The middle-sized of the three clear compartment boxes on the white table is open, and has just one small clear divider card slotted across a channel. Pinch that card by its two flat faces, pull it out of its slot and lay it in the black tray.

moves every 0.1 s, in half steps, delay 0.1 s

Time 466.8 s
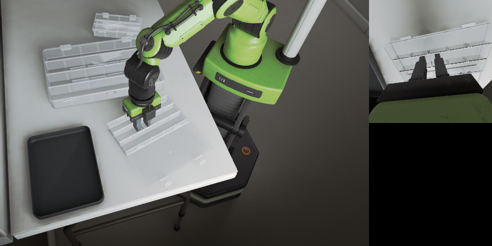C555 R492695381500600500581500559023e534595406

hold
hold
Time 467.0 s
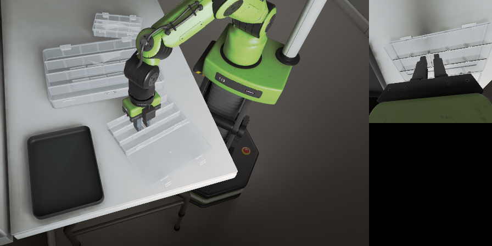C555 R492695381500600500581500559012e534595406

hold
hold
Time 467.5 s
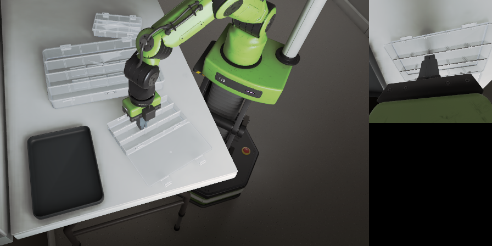C555 R492695381500600500581500559000e534595406

R500468502
R502460502
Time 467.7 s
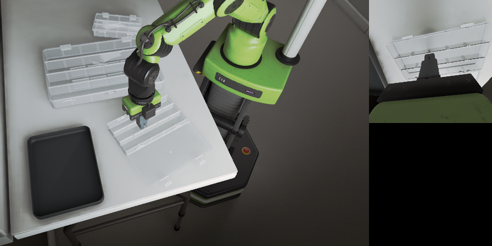C555 R492693381500600500581500559000e534594407

R502458500
R500458500
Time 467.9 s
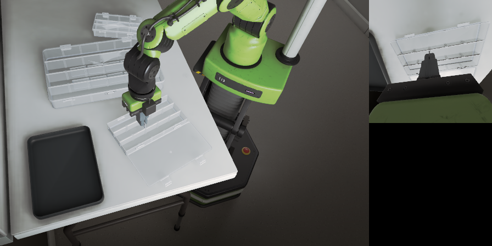C555 R492688381500600500581500559000e535592408

R500466502
R500478504
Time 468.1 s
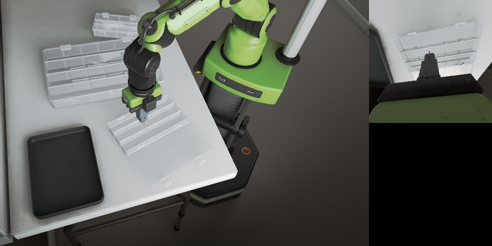C555 R492684381500600500581500559000e536590410

R500488502
hold
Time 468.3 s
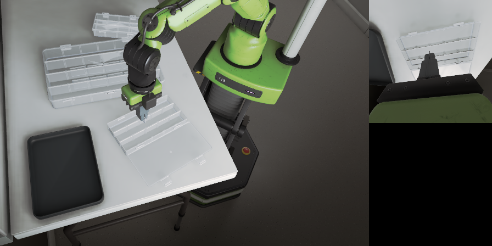C555 R492682381500600500581500559000e537589410

hold
hold
R481494492498500506500
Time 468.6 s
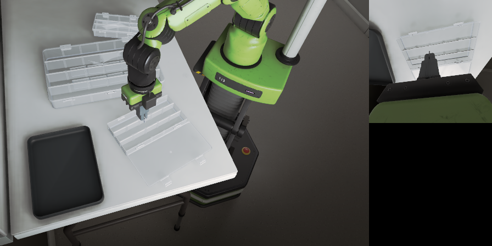C555 R492682381500600500581500559000e537588411

R457490480493500511500
R434490468487500515500
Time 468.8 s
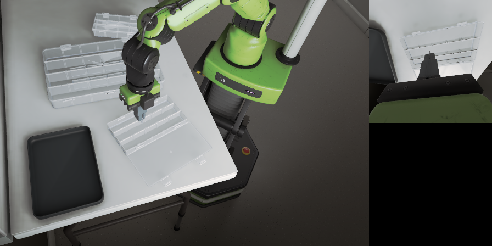C555 R489681380497600499581503559000e536589410

R419492461484500521500
R407494456482500525500
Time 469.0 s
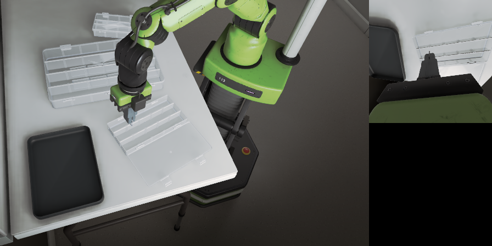C555 R481681376491599493580511559000e534591410

R404498452480500526500
R404504452480500526500
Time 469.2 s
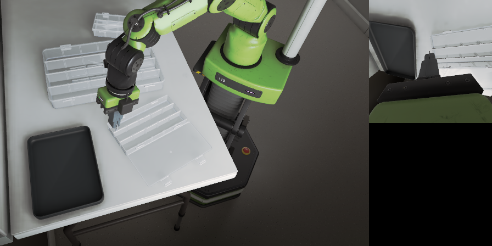C555 R471680371482598487579522558000e531594409

R405512454480500526500
R417522459482500525500
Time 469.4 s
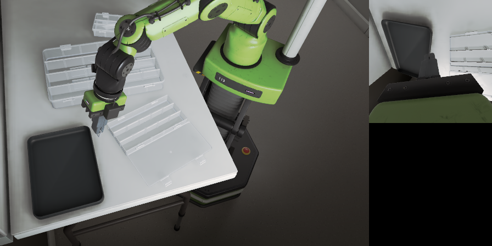C555 R460681365473594480576533556000e527599409

R431532466484500523500
R452538476489500517500
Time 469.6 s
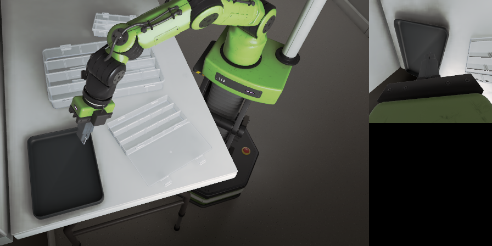C555 R451685361465590475573543553000e523605407

R473540488493500509500
R488532495496500506500
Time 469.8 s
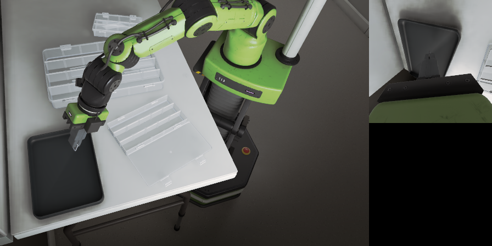C555 R447689359461588472571548552000e520610406

R496524498
R500516500
